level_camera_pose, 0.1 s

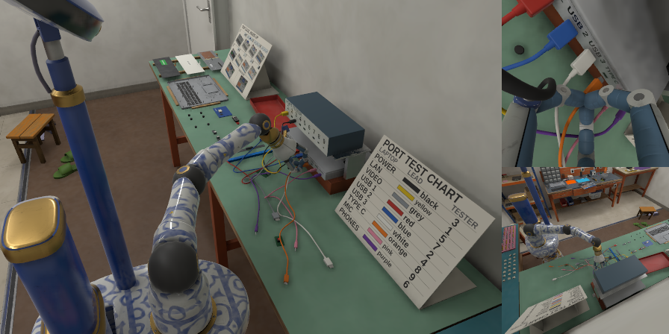R 158 856 1226, 59 79 16, 61 -30 -73, 0, tips 0 -8 134, 5 3 132, -7 6 134. Base. Camera 1722, -2 57 82, 100 3 0
R540714557559579516561470427000t500500500i500500500m500500500 B500500500

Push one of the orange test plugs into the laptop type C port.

R541714557560578518560471425008t500516487i482490484m520487480
